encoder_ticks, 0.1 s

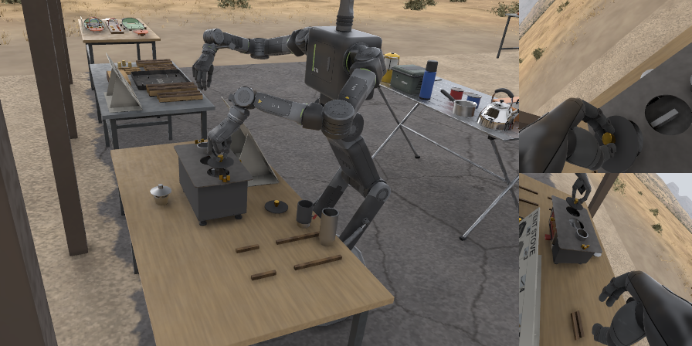R joints 42 68 -30 103 90 -72 -22, 450 -341 342, 0 0 -100, 71 71 0, 34, tips 15 22 124, 24 71 125, 6 72 125, -10 40 66, -21 39 60. L joints 63 38 -66 91 45 -75 49, 560 190 249, -9 1 -100, -100 0 9, 11, tips 15 -34 124, 24 -60 125, 6 -60 126, -10 -43 56, -22 -42 51. Torso joints 382. Base. Camera 1004 1483 883, -37 -81 -45, -92 40 4
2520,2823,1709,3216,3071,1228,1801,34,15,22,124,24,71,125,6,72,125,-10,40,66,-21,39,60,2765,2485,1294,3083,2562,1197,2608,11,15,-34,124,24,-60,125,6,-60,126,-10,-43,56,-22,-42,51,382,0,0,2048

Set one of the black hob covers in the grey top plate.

2519,2824,1710,3218,3072,1229,1801,34,15,23,124,24,71,125,6,72,125,-10,40,66,-21,39,60,2763,2471,1291,3068,2559,1209,2596,0,16,-54,117,22,-49,121,6,-49,120,-10,-43,56,-21,-41,52,382,0,0,2048
